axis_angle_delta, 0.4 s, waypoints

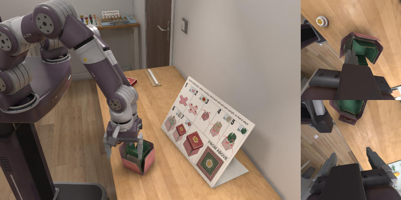R 437 -302 213, -1 0 -100, 100 -1 -1, 94. L 433 -127 108, 0 0 -100, 88 -47 0, 0. Base. Camera 551 -922 835, -3 84 -55, 100 4 -1

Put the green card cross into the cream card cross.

right position: 0.0 0.0 0.0; rotation: 0.80 0.60 -0.09 0.1
left position: 0.5 -0.1 -3.4; rotation: -0.65 -0.76 0.06 0.3; gripper: 0.0
base: 0.0 0.0 0.0
